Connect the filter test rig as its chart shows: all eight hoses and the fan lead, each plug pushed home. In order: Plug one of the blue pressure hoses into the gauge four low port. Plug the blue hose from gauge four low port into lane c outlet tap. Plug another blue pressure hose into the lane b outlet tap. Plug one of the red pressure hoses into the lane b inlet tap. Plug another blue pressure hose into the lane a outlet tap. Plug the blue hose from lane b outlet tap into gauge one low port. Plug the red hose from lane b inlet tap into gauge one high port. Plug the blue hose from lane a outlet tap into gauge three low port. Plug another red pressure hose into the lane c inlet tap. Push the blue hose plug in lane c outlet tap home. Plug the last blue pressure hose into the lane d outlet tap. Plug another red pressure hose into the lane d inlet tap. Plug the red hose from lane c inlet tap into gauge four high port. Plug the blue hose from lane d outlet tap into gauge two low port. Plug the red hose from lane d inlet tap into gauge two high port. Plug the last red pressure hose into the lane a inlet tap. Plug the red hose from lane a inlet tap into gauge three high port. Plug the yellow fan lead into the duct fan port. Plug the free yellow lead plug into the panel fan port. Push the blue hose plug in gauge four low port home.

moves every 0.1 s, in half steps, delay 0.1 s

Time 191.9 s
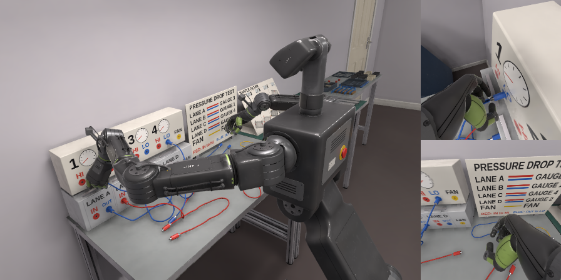C525 R513635559453582466453509588004t518533606i518561608m506543574r490540567l479539560e623607563 L385638476490580559561458567009t517471607i517435608m506457571r490460563l479461558e447595401

Lm500500502r500500502l500500501
L506490495i500501500m500500502r500500502
L516470482m500500502r500500502
L536454474
L572452477
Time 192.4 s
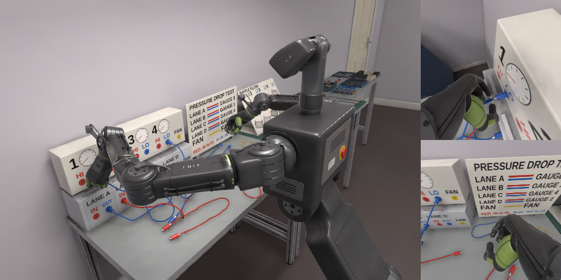C525 R513635559453582466453509588004t518533606i518561608m506543574r490540567l479539560e623607563 L389633474490580559561458567009t517471607i518436608m506457573r490460566l478461559e448593396

L598462488500506500500
L608480498497520503500
L604496507493534504500t500499499i500502499
L600508511493542507500t500495498i501505498m500500499r500500499l500500499e507498472
L597516513493546507500t500499499i500502499m500499501r500501500l501500500e505496476
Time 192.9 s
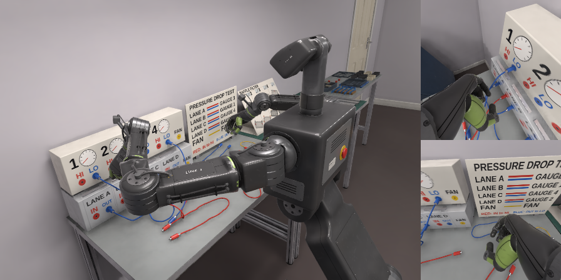C525 R513635559453582466453509588004t518533606i518561608m506543574r490540567l479539560e623607563 L416629474499582557576463554007t517469606i518438607m506457573r490460566l478461559e450592386

L593520512494548508500t501495498i501505498m500499499r500500498l501500499
L592522513495550510500t500501500i500500501m500500501r500500501l500500501
L589526513495552510500t501496499i501505499m500500499r500499499l500500499
L584532514495552510500t500501501i500500501m500500501r500500501l500500501
L582534514498550510500i500498501
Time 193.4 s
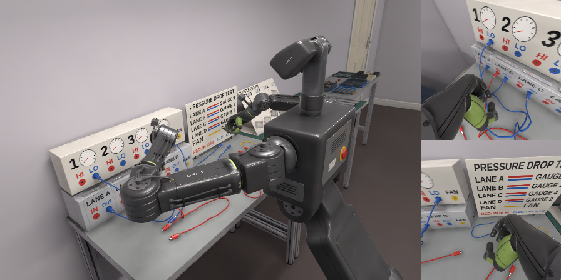C525 R513635559453582466453509588004t518533606i518561608m506543574r490540567l479539560e623607563 L441637478517586549595473514001t518466605i519442607m506457573r490460565l479461559e451595382

L582536514500550511500i499497501
L579540514501552513500
L576542514502552511500
L575544513504552510500t500500501
L573548514504552510500e501516504
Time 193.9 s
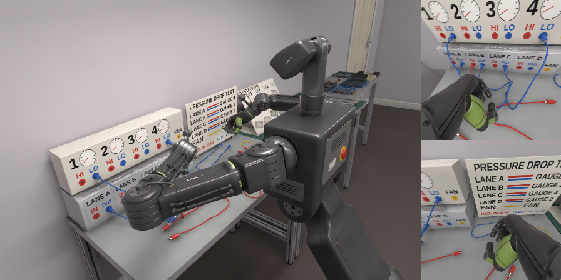C525 R513635559453582466453509588004t518533606i518561608m506543574r490540567l479539560e622607563 L463648482529588538593484467004t518467606i518439608m506456574r490460566l479461560e452600381

L572552515505552512500
L567556514507552510500
L566562512508552509500
L558562512508550509500
L548564510508546509500
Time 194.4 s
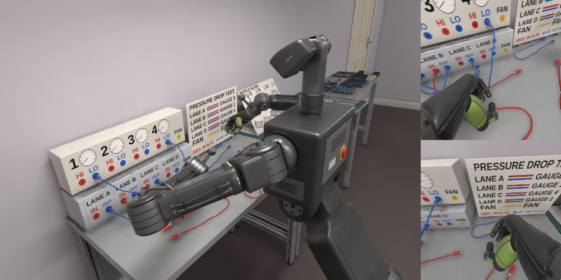C525 R513635559453582466453509588004t518533606i518561608m506543574r490540567l479539560e623607563 L481665486536589527567495426004t518467607i518439608m506456574r490460566l479461560e452607384

L537560507508538506500
L521548502506524503500
L510532499503510500500
L504514499
L500504500500500500500
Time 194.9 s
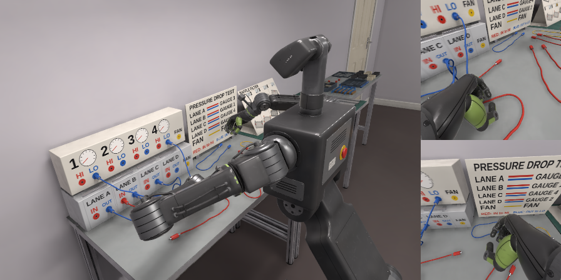C525 R513635559453582466453509588004t518533606i518561608m506543574r490540567l479539560e623607563 L487676487539589523551500414004t518467607i518439608m506456574r490460566l479461560e453612386

hold
hold
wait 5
L499504501e497496508
L496508504
L496510504
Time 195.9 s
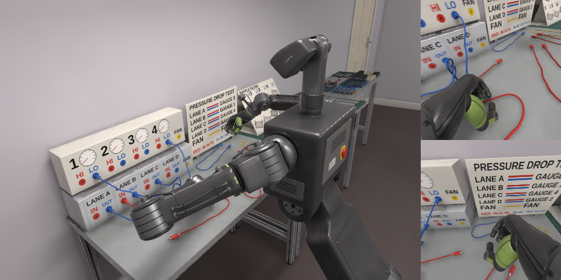C525 R513635559453582466453509588004t518533606i518561608m506543574r490540567l479539560e623607563 L486677487539589523551500414004t518467607i518439608m506456574r490460566l479461560e453612388

L497512503
L496516504
L497516506
L497516506
L498512504
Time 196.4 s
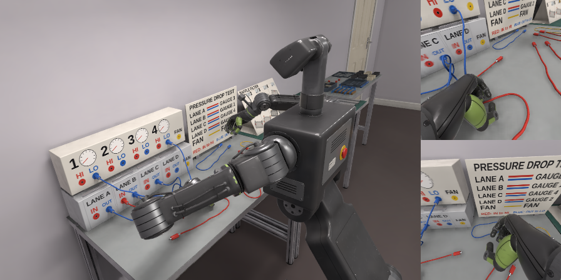C525 R513635559453582466453509588004t518533606i518561608m506543574r490540567l479539560e623607563 L485681489539589523551500414004t518467607i518439608m506456574r490460566l479461560e453614389

L499506501
L499504499t499500500
hold
hold
Lt499495501i500504501
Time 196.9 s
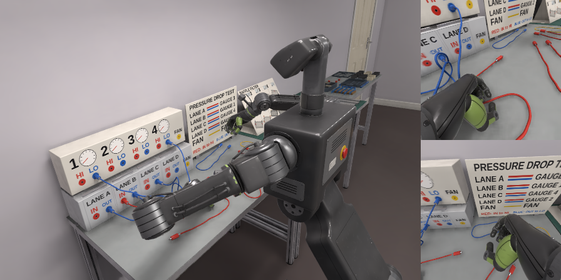C525 R513635559453582466453509588004t518533606i518561608m506543574r490540567l479539560e622607563 L485682490539589523551500414004t518467606i518440607m506456574r490460566l479461560e453615390

hold
Lt499496500i500504500
Lt499498500i500505500
Li500505500
Lt499498500
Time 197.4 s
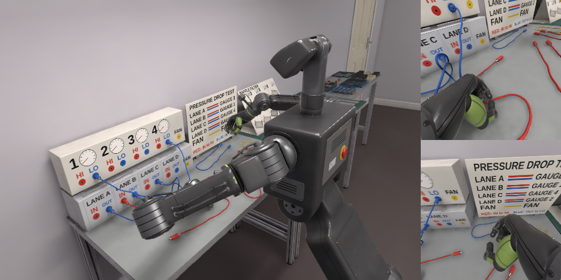C525 R513635559453582466453509588004t518533606i518561608m506543574r490540567l479539560e623607563 L484682490539589523551500414000t518463606i519445608m506456574r490460566l479461560e453615390

Lt499498500i500505499
Lt499496500i501505499
hold
Lt499498499i500502499
Lt500493496i501507496m500500498r500500498l500500498
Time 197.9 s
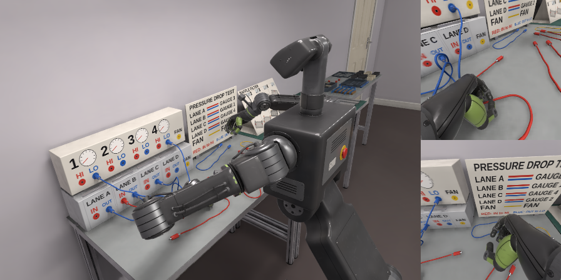C525 R513635559453582466453509588004t518533606i518561608m506543574r490540567l479539560e623607563 L484682490539589523551500414000t518462607i519447608m506456574r490460566l479461560e453615390

Lt500489493i502511492m500500497r500500497
Lt501487492i503513491m500500497l501500497
L502498496m500500497r500500497
L502492496i502512492m500500497r500500497l501499498
Lm500500497r500500497l500500498
L501494499t500491495i502509495m500500497r500500497l500500498
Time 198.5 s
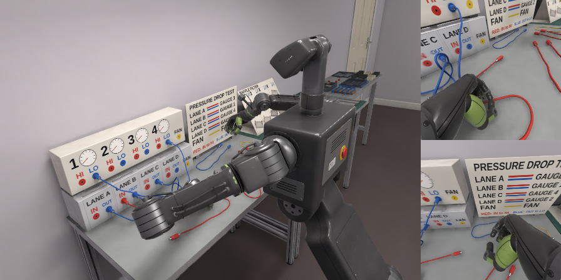C525 R513635559453582466453509588004t518533606i518561608m506543574r490540567l479539560e623607563 L484682490539589523551500414000t518462606i519448608m506456569r490460561l479460556e453614390

Lt500494497i501506497m500500497r500500497l500500498
Lm500500497l500499498
Lm500500497r500499498l500499498
Ll500499498
L501496499m500499498r499499498
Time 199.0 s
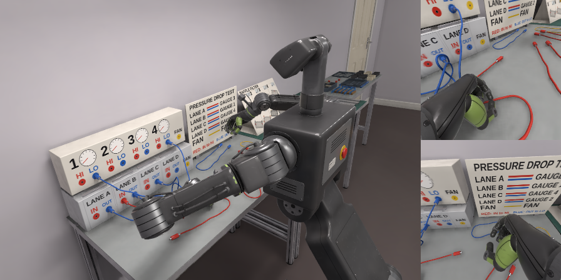C525 R513635559453582466453509588004t518533606i518561608m506543574r490540567l479539560e623607563 L485681490539589523551500414000t519462607i520448608m507456564r491460558l479459552e453614390

L507486502500498500500r499499499l500499499
L514472506500496500500
L521458513500494500500r500498499
L528450518500492500500
L532448522500490500500
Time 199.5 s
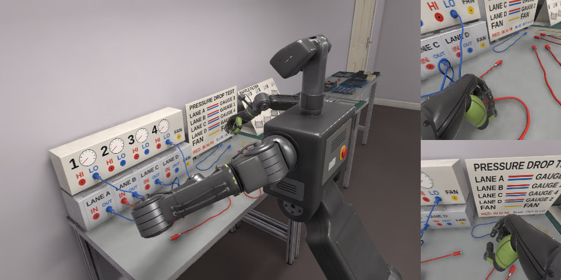C525 R513635559453582466453509588004t518533606i518561608m506543574r490540567l479539560e623607563 L488675492538589524554500416000t519462607i520448608m507455563r490458556l478458551e452614392

L533450527500490500500e493498542
L534452531500490500500e494500552
L536458532500490500500e497504558
L537468537501490501500e502512567
L540476540501488501500e507518572
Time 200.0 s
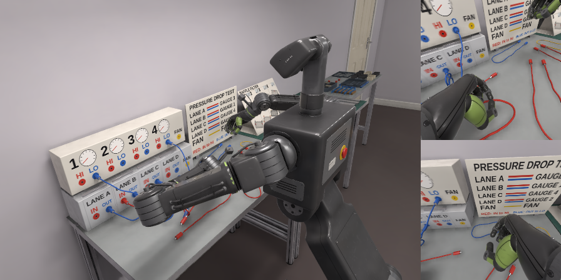C525 R513635559453582466453509588004t518533606i518561608m506543574r490540567l479539560e623607563 L496663501535589528562500422000t519462607i520448608m507455563r490457556l478458551e451615407

L540494542500488500500e514524574
L540512542500490500500e520532569
L537530540500490500500e525536562
L530538535501492499500
L524546529501494499500
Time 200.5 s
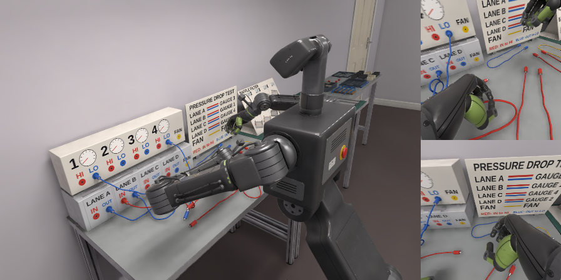C525 R513635559453582466453509588004t518533606i518561608m506543574r490540567l479539560e623607563 L506665513533589531570500428000t519462607i520448608m507455563r490457556l478458551e456624424

L519552523501496501500
L514552517t500493496i501507496
L511548512e519524512
L507536507500498500500
L504522504t499494497
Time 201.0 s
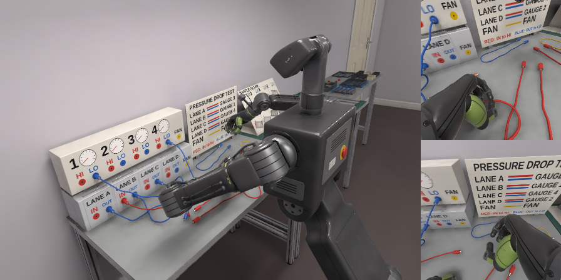C525 R513635559453582466453509588004t518533606i518561608m506543574r490540567l479539560e623607563 L510679519531589532571500430000t519462607i520448608m507455563r490457556l478458551e462632429

L501510501
hold
L500498497
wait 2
Lt499495497i500505497m500500501r500500501
Lt499500498i499498498m500501505r500502503l501501503
Lt498506501i498491499m500501509r500501505l501503505
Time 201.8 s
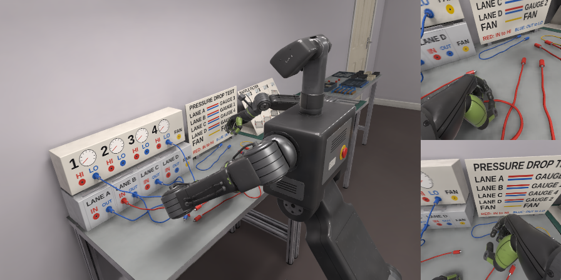C525 R513635559453582466453509588004t518533606i518561608m506543574r490540567l479539560e623607563 L511682519531589532572500430000t519462607i520448608m507455563r490457556l478458551e463633429

Lt499508500i498488500m500499507r500501505l500502504
Li498490501m500500506r500501504l500501503
Li499496500m500500504r500500502
Lr500500502l500500502
Lr500500502
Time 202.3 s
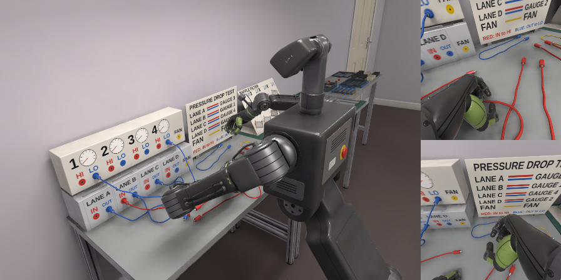C525 R513635559453582466453509588004t518533606i518561608m506543574r490540567l479539560e623607563 L511682519531589532572500430009t518470606i518436608m507456574r490459563l478461557e463633429

L496486496r500500502l500500502
L486464491r500500502
L466442493496498504500e475460499
L443430501491496508500r500501501l501500501e469440507
L423436514488494511500e470436509
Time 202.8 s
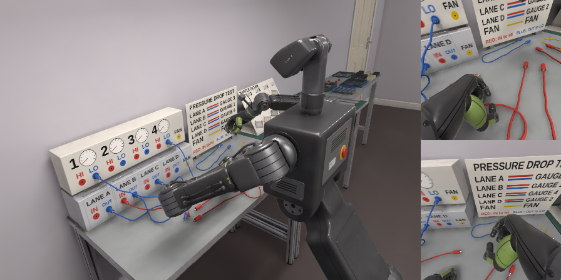C525 R513635559453582466453509588004t518533606i518561608m506543574r490540567l479539560e623607563 L505673519529591531573500431009t518470606i518436608m507456574r490459565l478461559e458625429

L410458529487492512500e480444516
L412492535488494511500t500498499i500501499e491466514
L427530533493498507500t500494498i501505498m500500498r500500498l500500498e501496507
L450548522t500498499i500502499m499500500r500499500l500500499e506512503
L477546508t501495498i501505498m500500498r500499498l500500498
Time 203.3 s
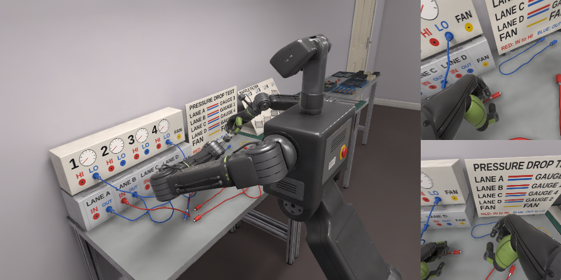C525 R513635559453582466453509588004t518533606i518561608m506543574r490540567l479539560e623607563 L483671526520595523576500435004t518467605i518439606m507456573r490460565l479461559e456618431

L494528500t500501501i500500501m500500501r500500501l500500501
L500512497t500499500i500503500m500501500r500501500
Lt499503502i499498502m500500501r500500502
Lt500501501m500500501r500500501
hold
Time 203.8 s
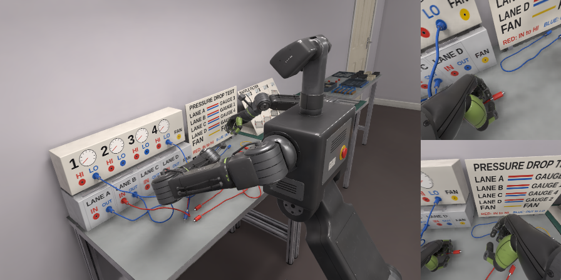C525 R514635559453582466453509588004t518533606i518561608m506543574r490540567l479539560e623607563 L481676527520595523576500434003t518467606i518440607m506457574r490460566l479461559e457620431

hold
L496504498500498500500
L493510501
L493512501501498499500
L492512500
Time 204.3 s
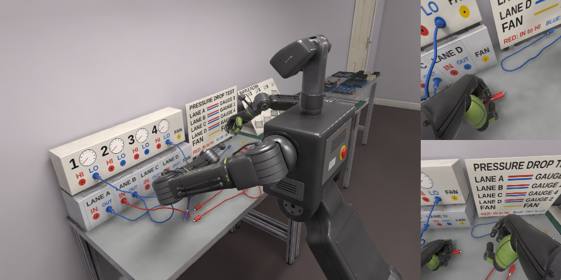C525 R513635559453582466453509588004t518533606i518561608m506543574r490540567l479539560e623607563 L480678528520595524576500435004t518467606i518439608m506457574r490460566l479461559e457621431

L492514500500498500500
L490516501
L493516501
L496512501
L503506503
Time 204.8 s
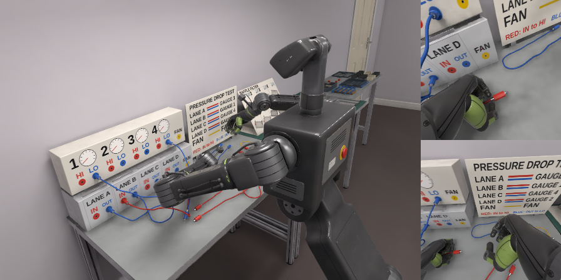C525 R513635559453582466453509588004t518533606i518561608m506543574r490540567l479539560e623607563 L478683528520595524577500436004t518467606i518439608m506457574r490460566l479461559e458623431

L508502506
hold
L504502502t499501501
hold
Lt500496501i501504501
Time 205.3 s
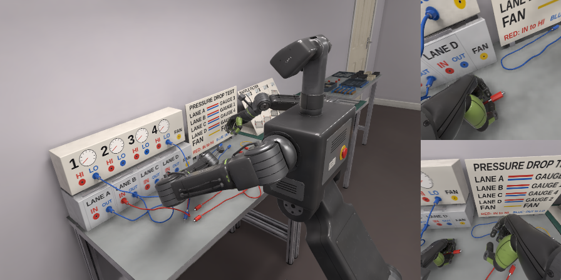C525 R513635559453582466453509588004t518533606i518561608m506543574r490540567l479539560e623607563 L479683530520595524577500436004t517467606i518439608m506457574r490460566l479461559e459624433

hold
Li500505500
Lt500500499i500502499
Lt501496497i501505497m500500497r500500498l500500498
Lt501492494i502509494r500500497l501500497
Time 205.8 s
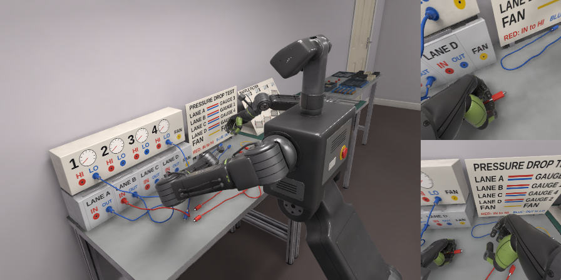C525 R513635559453582466453509588004t518533606i518561608m506543574r490540567l479539560e623607563 L479683530520595524577500436000t518464606i519443607m506457574r490460566l479461559e459624433

L502494496t501489494i502511494m500500497
L502480496m500500497r500500497l501499497e494486503
L500464497t500494498i501506498m500500497r500500497e491478503
L500456497t500497499i500503499m500500497l500500498e491478503
L499462499t500496499m500500497r500500497l500500498e493482501
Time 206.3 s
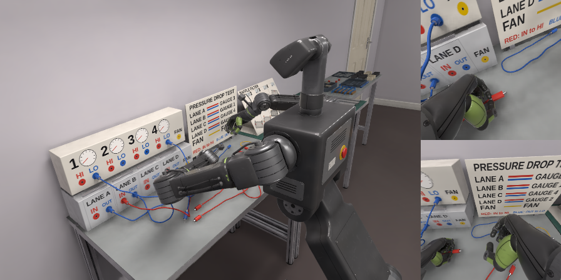C525 R513635559453582466453509588004t518533606i518561608m506543574r490540567l479539560e623607563 L479677530520595524577500436000t518462605i519445607m507456569r490460561l479460555e457620433

Li501504498m500500497l500500498
L500494497i501505498m500500497r500499497l500499498
hold
Lm500499497r499499498l500499498
L510490490
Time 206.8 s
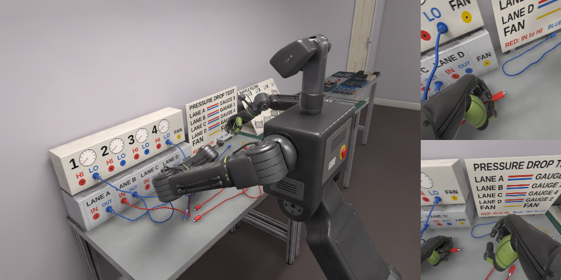C525 R513635559453582466453509588004t518533606i518561608m506543574r490540567l479539560e623607563 L479675530520595524577500436000t518463606i519445607m507456564r490459557l479459552e457619433

L528476474500496500500
L540456455500490500500r500499499l500499500
L542436434500480500500t501494497i501506497e489486488
L530422420500468500500t501493497i501507497r500498499e488480490
L510420417499460499500t501492496i502508496e488476490
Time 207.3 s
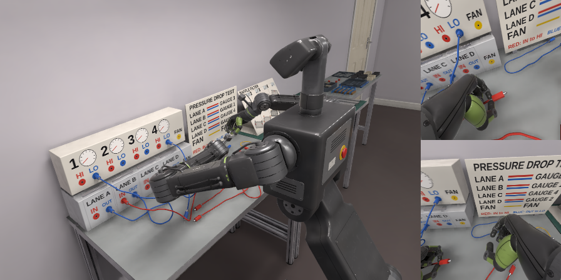C525 R514635559453582466453509588004t518533606i518561608m506543574r490540567l479539560e623607563 L488662516516595527586500448000t518463606i519445607m507455563r490458556l478458551e455617430

L486424417499456496500t501490495i502509495
L465428418499456496500t501489494i502510494
L448436420499456493500t501488493i501511493
L433444423500458492500e475460438
L423452424502460490500t502488494e473448418
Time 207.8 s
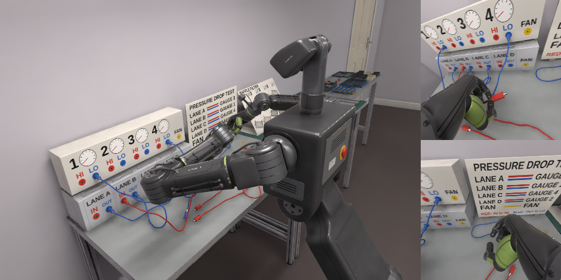C525 R513635559453582466453509588004t518533606i518561608m506543574r490540567l479539560e623607563 L478644495509594532599495486000t517462605i519446607m507455563r490457556l478458551e450610419

L416456425505460487500e482456407
L412462429505462487500e491470402
L406468432505464487500t502490495i502510495e501476404
L403474434506464489500t501494497i501506497e508482405
L402478439509464489500t501495498i501505498e513482414
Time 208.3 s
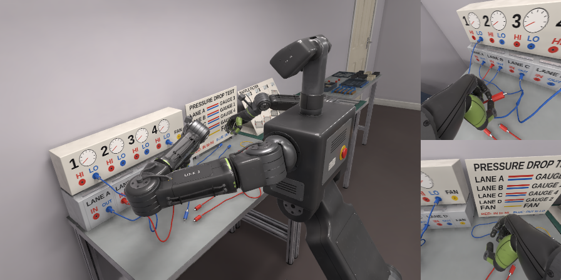C525 R513635559453582466453509588004t518533606i518561608m506543574r490540567l479539560e623607563 L453634476507591540596484521000t517462606i519445608m507455563r490457556l478458551e449601393

L399482441509464489500
L399486444509464489500
L396492450510464490500
L394498454510464490500
L392502461512464492500t501493497i501506497
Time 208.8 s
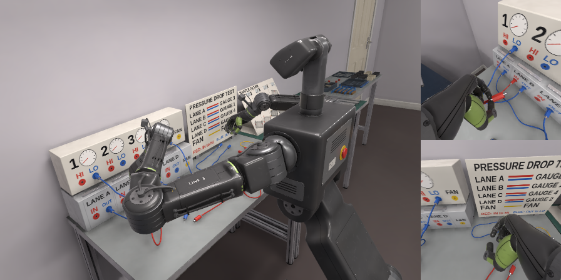C525 R513635559453582466453509588004t518533606i518561608m506543574r490540567l479539560e623607563 L424632462501587550582471549000t517462606i519445608m507455563r490457556l478458551e453598377

L391506468513466493500t501492496i501507496
L389512475512468495500t502491495i502509495
L387518488512470495500t502490494i502510494
L394526506510476496500t502488494i502511494
L407534526506486497500t501487493i501512493
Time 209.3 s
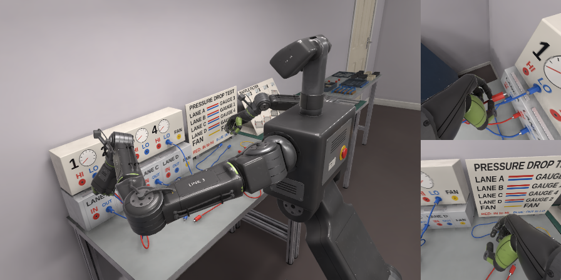C525 R513635559453582466453509588004t518533606i518561608m506543574r490540567l479539560e623607563 L393636457491581558563459566000t517462606i519446608m507455563r490457556l478458551e452601382

L428532537503492500500
L455524534
L478512523500500503500
L494502511
L500498503t502489495i501510494
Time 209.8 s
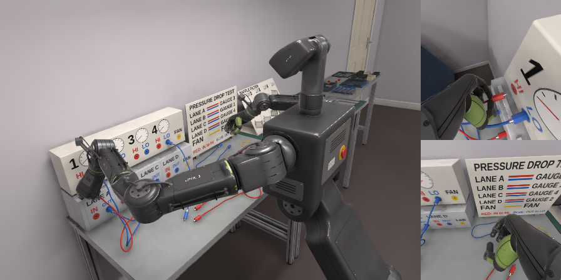C525 R513635559453582466453509588004t518533606i518561608m506543574r490540567l479539560e623607563 L381642464490580559561458568000t517462606i520446608m507455563r490457556l478458551e449604394

Lt501493497i500507496
Lt501494498i500506497
Lt501494497
hold
hold
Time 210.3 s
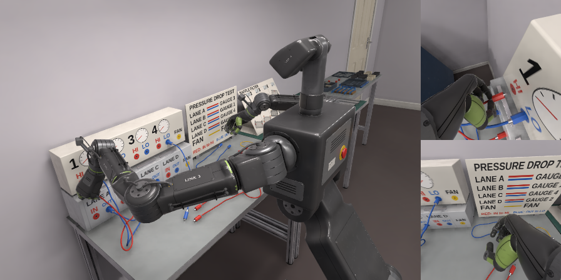C525 R513635559453582466453509588004t518533606i518561608m506543574r490540567l479539560e623607563 L381642464490580559561458568000t517462606i519445609m507455563r490457556l478458551e449604394

hold
hold
hold
L503496500
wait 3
L493494501
L486490502
L487492504
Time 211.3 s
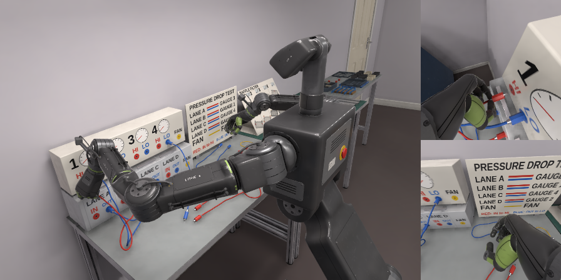C525 R513635559453582466453509588004t518533606i518561608m506543574r490540567l479539560e623607563 L379641465490580559561458567000t517462606i519445609m507455563r490457556l478458551e449603395

L493496504
L496496507
L497496506
L497492503
L499488499
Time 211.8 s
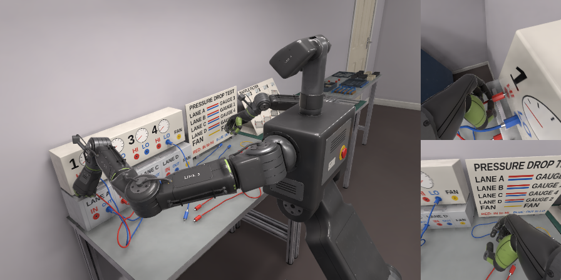C525 R513635559453582466453509588004t518533606i518561608m506543574r490540567l479539560e623607563 L377641466490580559561458568000t517462606i519445609m507455563r490457556l478458551e449603398

L501486499
L500486500t502492496i502508495
L499486501t502491495i502509494
L500484503t502490495i502510494
Lt502489494i502512493
